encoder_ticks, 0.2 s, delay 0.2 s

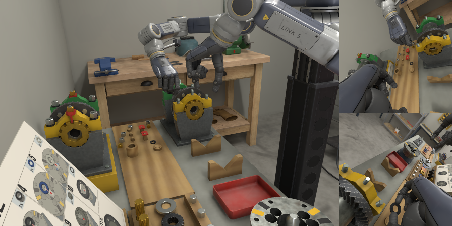R joints 36 87 -90 83 119 -69 -61, 465 -57 187, 0 1 -100, -21 98 1, 9, tips 17 29 107, 18 63 107, 7 45 64, -10 43 57, -22 41 52. L joints 63 81 -62 104 100 -85 -19, 438 201 290, 0 0 -100, -50 86 0, 28, tips 15 -17 124, 15 -76 125, 6 -44 74, -10 -40 66, -21 -39 60. Torso joints 637. Base. Camera 720 835 505, -25 -89 -39, -96 29 -5
2455,3035,1029,2993,3399,1259,1355,9,17,29,107,18,63,107,7,45,64,-10,43,57,-22,41,52,2767,2964,1342,3233,3185,1085,1829,28,15,-17,124,15,-76,125,6,-44,74,-10,-40,66,-21,-39,60,637,0,0,2048

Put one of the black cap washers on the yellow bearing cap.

2426,3013,1032,2983,3417,1169,1214,0,17,32,105,19,59,106,7,45,64,-10,43,57,-21,41,52,2766,2965,1342,3231,3185,1085,1829,27,15,-17,124,15,-76,125,6,-44,74,-10,-40,66,-21,-39,60,637,0,0,2048
